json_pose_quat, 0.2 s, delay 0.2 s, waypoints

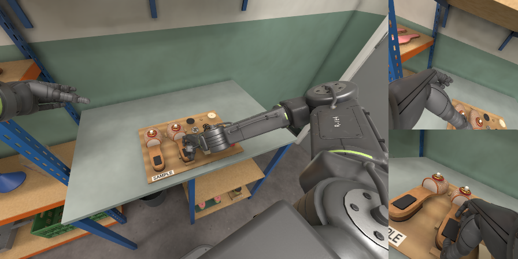R 462 -185 42, 5 34 -94, 99 -13 1, 32, tips 13 9 92, 13 71 94, 5 37 62, -8 34 55, -18 34 48. L 515 53 359, 19 -82 -55, -92 -34 18, 81, tips 13 10 103, 18 -89 104, 3 -89 105, -11 -90 102, -24 -88 86. Camera 124 -39 562, 60 -33 -73, -48 -88 0
{"right": {"position": [0.462, -0.185, 0.042], "rotation": [0.113, -0.740, -0.649, -0.134], "gripper": 0.032, "thumb": [0.013, 0.009, 0.092], "index": [0.013, 0.071, 0.094], "middle": [0.005, 0.037, 0.062], "ring": [-0.008, 0.034, 0.055], "little": [-0.018, 0.034, 0.048]}, "left": {"position": [0.515, 0.053, 0.359], "rotation": [0.333, 0.744, -0.468, 0.341], "gripper": 0.081, "thumb": [0.013, 0.010, 0.103], "index": [0.018, -0.089, 0.104], "middle": [0.003, -0.089, 0.105], "ring": [-0.011, -0.090, 0.102], "little": [-0.024, -0.088, 0.086]}}

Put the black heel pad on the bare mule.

{"right": {"position": [0.443, -0.220, 0.092], "rotation": [0.112, -0.740, -0.650, -0.129], "gripper": 0.044, "thumb": [0.013, 0.001, 0.100], "index": [0.013, 0.078, 0.101], "little": [-0.017, 0.033, 0.050]}}
